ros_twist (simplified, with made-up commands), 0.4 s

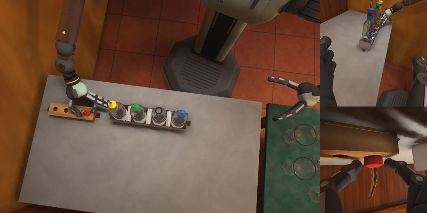R 670 -410 51, 58 51 -63, -67 75 0, 37, tips 0 -29 145, 23 101 131, 0 25 146, -23 100 132. L 343 286 255, 47 -85 -22, -86 -50 9, 126, tips 0 76 145, 23 -74 147, 0 -74 147, -23 -74 147. Base. Camera 718 -20 1169, -18 -8 -98, -41 91 0

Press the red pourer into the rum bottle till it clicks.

right_twist: {linear: {x: -0.001, y: 0.001, z: -0.001}, angular: {x: 0.00, y: 0.00, z: 0.00}}
right_gripper: {position: 0.029}
right_thumb: {thumb_x: 0.000, thumb_y: 0.012, thumb_z: 0.000}
right_index: {index_x: 0.000, index_y: 0.001, index_z: -0.001}
right_middle: {middle_x: 0.000, middle_y: -0.014, middle_z: 0.000}
right_ring: {ring_x: 0.000, ring_y: 0.000, ring_z: 0.000}
left_twist: {linear: {x: -0.001, y: 0.000, z: 0.000}, angular: {x: 0.00, y: 0.00, z: 0.00}}
left_gripper: {position: 0.126}
left_thumb: {thumb_x: 0.000, thumb_y: 0.000, thumb_z: 0.000}
left_index: {index_x: 0.000, index_y: 0.000, index_z: 0.000}
left_middle: {middle_x: 0.000, middle_y: 0.000, middle_z: 0.000}
left_ring: {ring_x: 0.000, ring_y: 0.000, ring_z: 0.000}
cmd_vel: {linear: {x: 0.000, y: 0.000}, angular: {z: 0.000}}
